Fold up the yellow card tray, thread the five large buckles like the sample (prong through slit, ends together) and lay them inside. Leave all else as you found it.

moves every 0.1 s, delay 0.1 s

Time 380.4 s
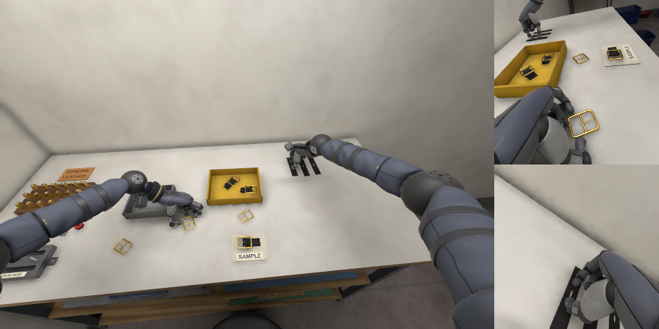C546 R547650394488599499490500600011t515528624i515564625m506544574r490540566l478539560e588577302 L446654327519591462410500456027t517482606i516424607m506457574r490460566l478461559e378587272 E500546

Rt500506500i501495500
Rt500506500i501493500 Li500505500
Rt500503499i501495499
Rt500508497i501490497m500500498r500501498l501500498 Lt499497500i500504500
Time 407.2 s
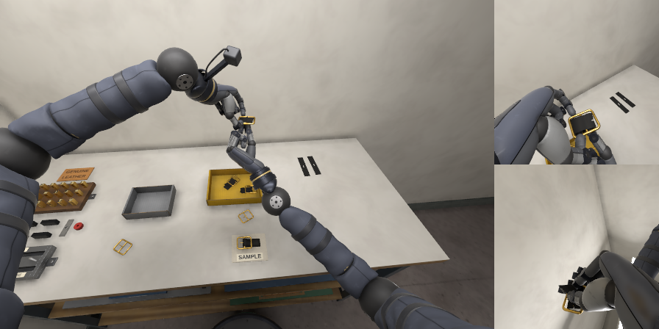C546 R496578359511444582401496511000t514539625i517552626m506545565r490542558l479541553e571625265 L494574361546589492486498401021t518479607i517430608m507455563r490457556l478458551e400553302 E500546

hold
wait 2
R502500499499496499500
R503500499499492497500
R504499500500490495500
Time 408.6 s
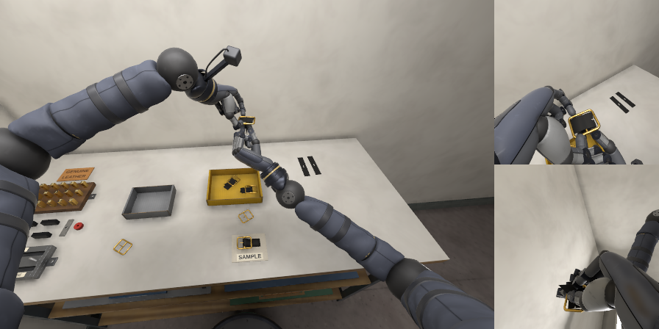C546 R496578359495444583400503496000t514539625i517552626m506545565r490542558l479541553e585616272 L494574361546589492486498401021t518479607i517430608m507455563r490457556l478458551e400553302 E500546

R501500502500496500500
R500500502
hold
R499500500
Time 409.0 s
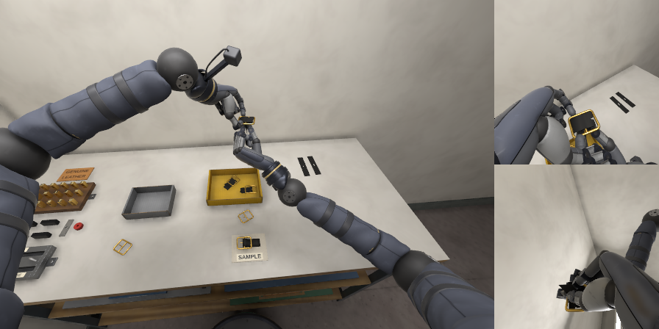C546 R496578360492444583400503492000t514539625i517552626m506545565r490542558l479541553e588612274 L494574360546589491486498401021t517479607i517430608m507455563r490457556l478458551e400553302 E500546

hold
hold
R499499500
R498499500
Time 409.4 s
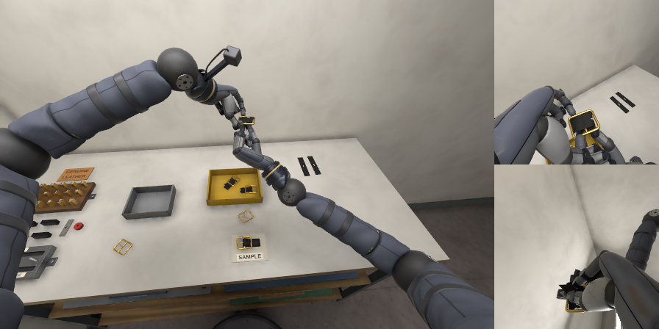C546 R496578360492444583400503492000t514539625i517552626m506545565r490542558l479541553e588612275 L494574361546589491486498401021t517479607i517430608m507455563r490457556l478458551e400553302 E500546

R497500499
R497500500
hold
hold
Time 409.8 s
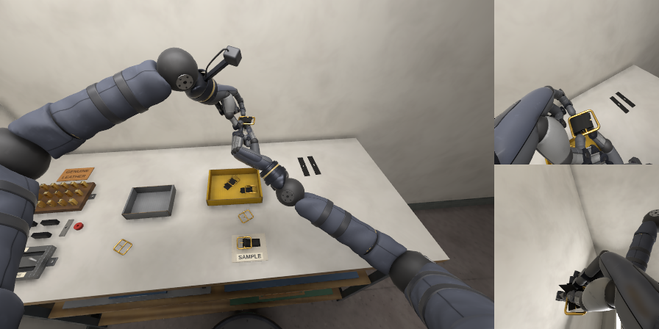C546 R495578360492444583400503492000t514539625i517552626m506545565r490542558l479541553e587613275 L494574361546589491486498401021t517479607i517430608m507455563r490457556l478458551e400553302 E500546

hold
R498500499
R496500499
R495501499
R495502500
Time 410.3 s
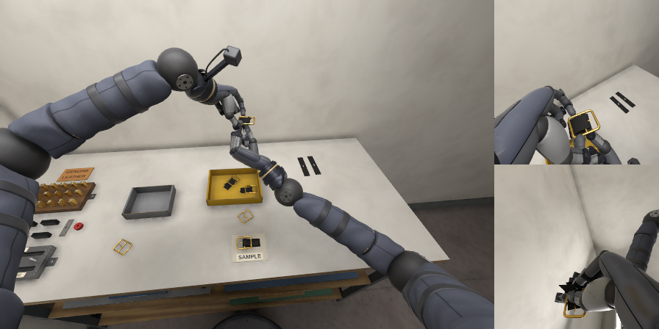C546 R494578360492444583400503492000t514539625i517552626m506545565r490542558l479541553e586613275 L494574361546589491486498401021t517479607i517430608m507455563r490457556l478458551e400553302 E500546

R497501500
hold
hold
hold
Rt501509497i501493497m500499501l501500501
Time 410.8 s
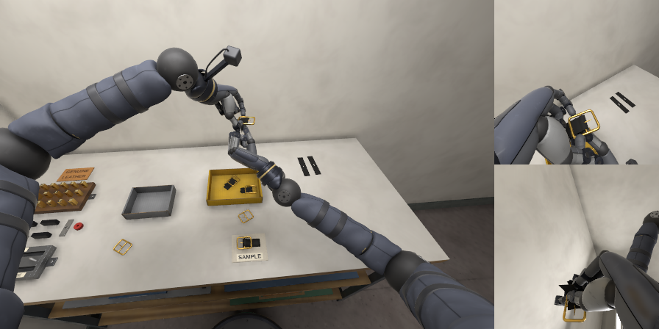C546 R493578360492444583400503492000t514539625i517552626m506545565r490542558l479541553e585614275 L494574361546589491486498401021t517479607i517430608m507455563r490457556l478458551e400553302 E500546

R501500499t501501499i500501500m500499504r500500502
R503501499t501491499i499510500m500500506r500499504l501498505
R505502497t500488499i498513499m500500506l500499503
R506505492i498512499m500500505l500499503
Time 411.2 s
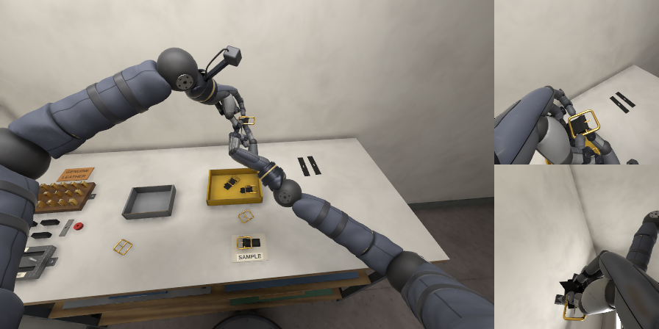C546 R494578359492444583400503492000t515536624i516557626m506544570r490541561l479540556e586614275 L494574361546589491486498401021t517479607i517430608m507455563r490457556l478458551e400553302 E500546

R507510487t500494500i499506500r500500502
R507514480r500500502l500500502
R508515476499501500500t500499500r500500502l500500502
R509511482496502500500r500500502
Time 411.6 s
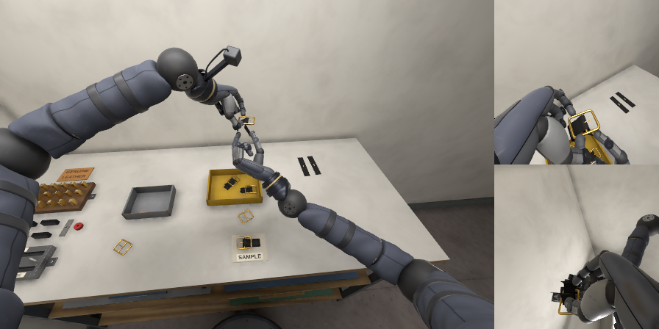C546 R496583353492445583400504492013t515527624i515566626m506544574r490541564l479540558e590614270 L494574360546588491486498401021t517479607i517430608m507455563r490457556l478458551e400553302 E500546

R511504491492504500500e493518471
R511499494491504500500l500499501e491517473
R511498493492503500500e503504487
R511498494491503500500e518489504
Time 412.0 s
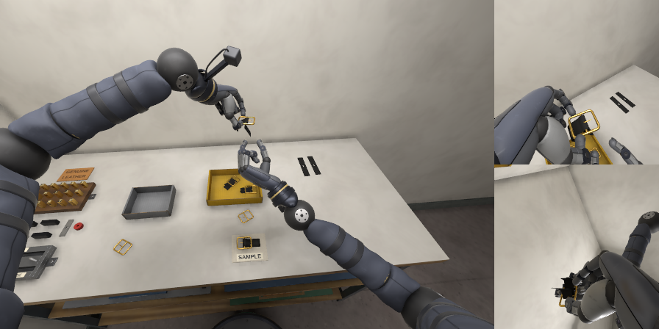C546 R501585348496454589400503497013t515527624i515566626m506544574r490541566l479539560e589621259 L494574361546588491486498401021t517479607i517430608m507455563r490457556l478458551e400553302 E500546

R514500495488505500500 L499503501500501500500
R520502495481508500500 L494511501500503501500
R525503494475511500500 L488523502500505501500
R525504495472511501500 L481536502500507501500
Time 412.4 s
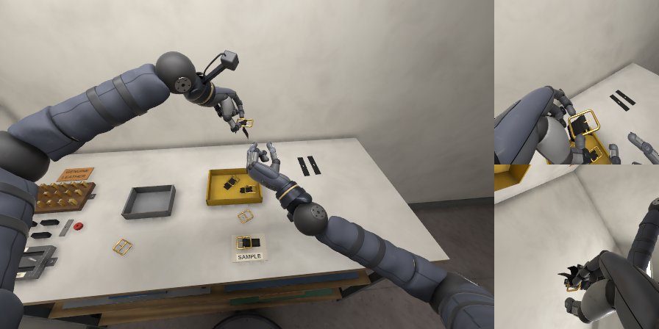C546 R509585346505475597400503506013t515527624i515566626m506544574r490541566l479539560e599612264 L492577361545589490483498401021t517479607i517430608m507455563r490457556l478458551e399554302 E500546

R523504497472511503500 L477545503500508501500
R523504499473512505500 L475549503500507501500e484521486
R523504500473512506500 L476550503500506500500t501492497e487520487
R522504500473512507500 L478549503500506501500t501491497i502511495e490520488
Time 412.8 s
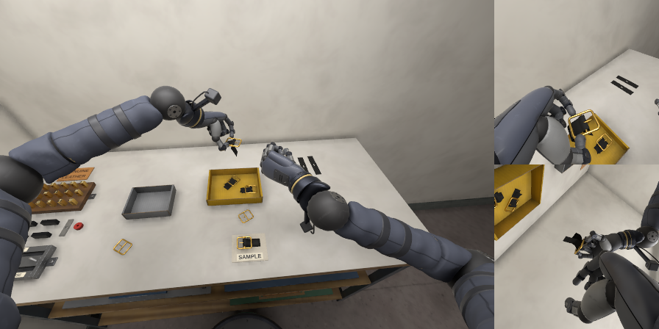C546 R520589345522516596402503521013t515527624i515566626m506544574r490541566l479539560e606601271 L483597362542589485473497404021t517479607i517430608m507455563r490457556l478458551e393563297 E500546

R521503501473512508500 L479550502500507501500t501489497i502513495e492518489
R521504503473511509500 L479550503500506501500t501487496i502515494e495519490
R521504504474511510500 L480550503500506501500t501485495i503516493e498521491
R521504504475512511500 L482551502500506501500t501483494i503517492e501521493
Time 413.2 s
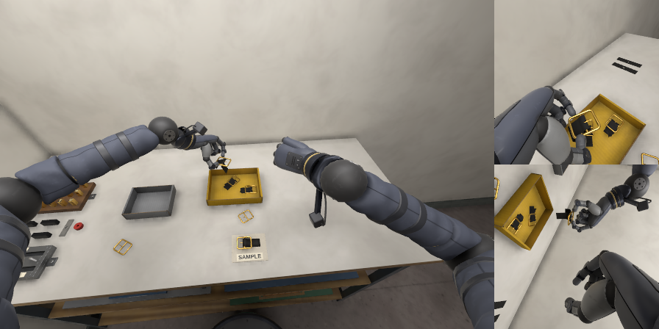C546 R530592345532554578407503536013t515527624i515566626m506544574r490541566l479539560e606595277 L473619363539590481464496407021t518479608i517430608m507455563r490457556l478458551e389572292 E500546

R520505504475512512500 L485548501500506501500t501481493i503518491
R519505505476512514500 L490539501501504501500
R519505505477511515500 L495527501501503501500
R519504505478511515500 L499513500t501482493l500500499
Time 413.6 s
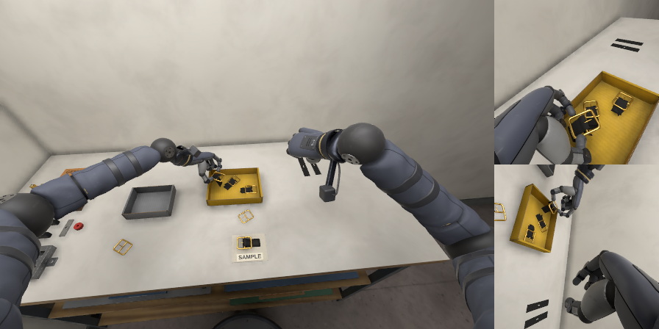C546 R539595346529584546414502551013t515527624i515566626m506544574r490541566l479539560e607591280 L468638363537590479457496410021t518479608i517431608m507455563r490457556l478458551e391580289 E500546

R519504506478511516500 L500503500500500500500t500487495i502513494m500499499r500499499
R516504506479512517500 Lt500491496i502509496
R514504505481511516500
R509503503485508514500
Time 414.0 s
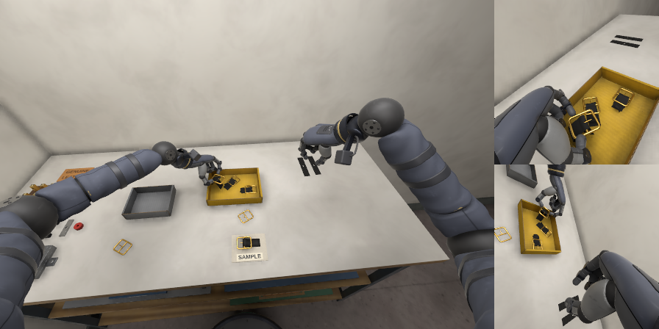C546 R545598347512599513424501565013t515527624i515566626m506544574r490541566l479539560e607590280 L467640363537590478456496410022t518479608i517430608m506454562r490457555l478458550e391582289 E500546

R505502502490506510500
hold
R500500500499501501500
hold
